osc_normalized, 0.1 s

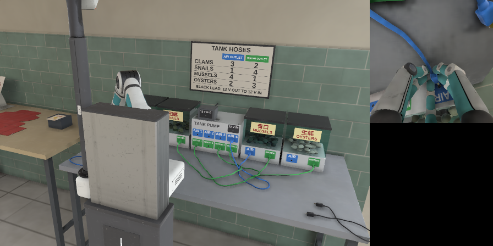R 648 446 35, 45 -3 -89, 87 22 44, 24, tips 0 -18 147, 17 -6 147, 14 16 148, -14 15 148, -17 -5 147. Base. Camera -838 -469 751, 88 32 -34, 35 -94 2

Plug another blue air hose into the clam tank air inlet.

[0.000, 0.000, 0.000, 0.000, 0.000, 0.000, 0.79, 0.000, -0.008, -0.005, -0.011, 0.002, -0.002, -0.019, -0.028, -0.003, 0.003, -0.010, -0.006, 0.011, 0.002, -0.003, 0.000, 0.000, 0.000]
